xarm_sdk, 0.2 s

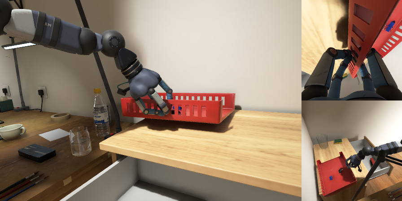R 551 -205 63, 47 -30 -83, 65 -52 56, 8, tips 0 -11 144, 13 1 144, 4 13 144, -10 0 142. Base. Camera 30 -566 235, 76 61 -21, 61 -79 -8
arm.set_servo_cartesian([551.0, -204.6, 62.8, 146.0, -2.8, 53.4])
arm.set_gripper_position(46)
arm.move_thumb(0.0, -11.4, 143.7)
arm.move_index(13.0, 0.8, 144.3)
arm.move_middle(3.7, 12.8, 144.3)
arm.move_ring(-9.5, -0.4, 142.1)
base.move(0.0, 0.0, 0.0)

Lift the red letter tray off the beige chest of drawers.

arm.set_servo_cartesian([544.7, -205.5, 75.5, 145.5, -3.2, 53.4])
arm.set_gripper_position(0)
arm.move_thumb(1.0, -1.3, 137.7)
arm.move_index(-5.5, -2.2, 132.7)
arm.move_middle(-1.9, -6.2, 132.3)
arm.move_ring(-0.6, 4.5, 137.1)
base.move(0.0, -0.2, 0.0)
